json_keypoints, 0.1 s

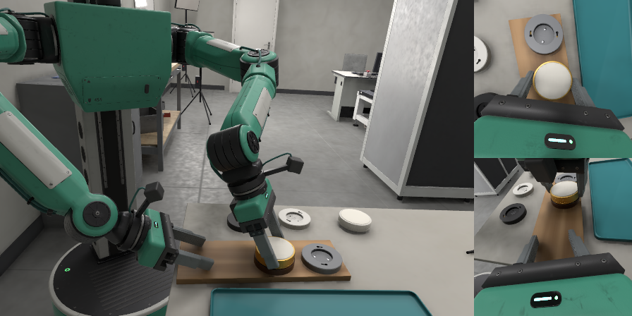R 709 -54 26, 28 84 -47, 95 -32 0, 60. L 791 56 44, 35 28 -89, 64 -77 0, 74. Camera 1137 -317 418, -74 57 -37, 59 80 6
{"right": {"points": [674.9, -155.0, 82.3, 671.3, -41.7, 26.2, 746.9, -67.3, 26.3]}, "left": {"points": [749.8, 21.7, 151.4, 821.1, 19.7, 44.1, 761.4, 91.9, 44.0]}}

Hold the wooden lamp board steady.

{"right": {"points": [673.6, -154.3, 72.6, 669.5, -42.6, 13.5, 745.0, -68.4, 13.4]}, "left": {"points": [747.7, 24.8, 150.3, 817.0, 19.9, 43.0, 765.6, 91.8, 42.9]}}
